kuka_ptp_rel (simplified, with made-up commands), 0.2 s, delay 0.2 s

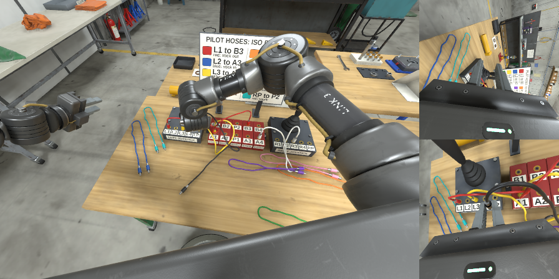R joints 92 2 -114 92 -68 -38 15, 616 -39 162, 64 -3 -77, -19 -97 -13, 13. L joints 89 65 -102 116 -15 -28 -19, 635 301 304, 83 -34 -44, 20 -56 81, 27. Torso joints 805. Base. Head -10 53. Camera 123 -13 693, 59 -11 -80, -18 -98 0

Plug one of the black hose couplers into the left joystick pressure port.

R: PTP_REL {A1 -2.44, A2 -0.69, A3 -1.67, A4 -4.25, A5 3.98, A6 -0.22, A7 -4.13}
R: GRIP(0.0)
L: PTP_REL {A1 -0.03, A2 0.07, A3 -0.01, A4 0.02, A5 0.07, A6 0.04, A7 -0.06}
